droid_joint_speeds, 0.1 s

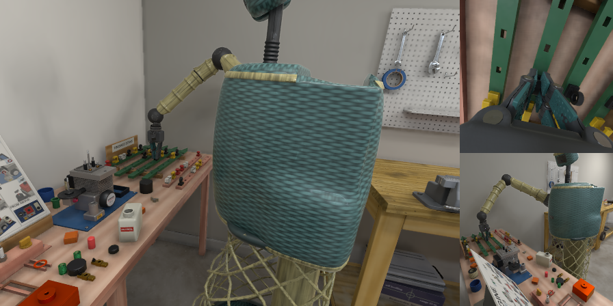R joints 125 35 22 99 -59 -45 -69, 759 -339 65, 0 0 -100, 98 21 0, 9. Torso joints 654. Base. Camera -151 749 529, 36 -88 -29, -91 -40 7

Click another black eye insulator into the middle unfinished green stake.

[-0.01, 0.01, 0.01, -0.01, 0.02, -0.01, -0.02, 0.65, 0.000, 0.000, 0.000, 0.00]
